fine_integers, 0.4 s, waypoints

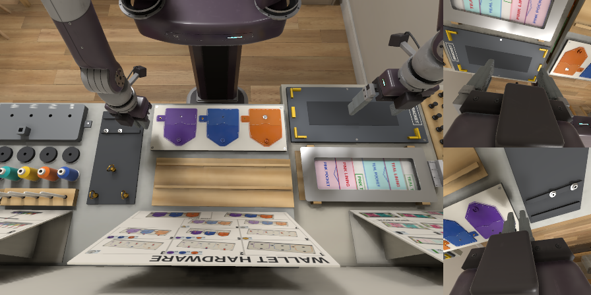R 372 -197 68, 0 2 -100, -17 -98 -2, 12. L 378 412 177, 0 0 -100, 0 -100 0, 94. Base. Camera 654 41 682, -32 -1 -95, -1 100 0
37212,-19719,6753,-31129,2737,73,1241,37835,41157,17726,31390,-2,-29,9400,0,0,0

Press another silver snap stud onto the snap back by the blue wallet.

38170,-28646,5862,-31253,2749,40,1241,37837,41109,17741,31406,0,-16,9400,8,20,1
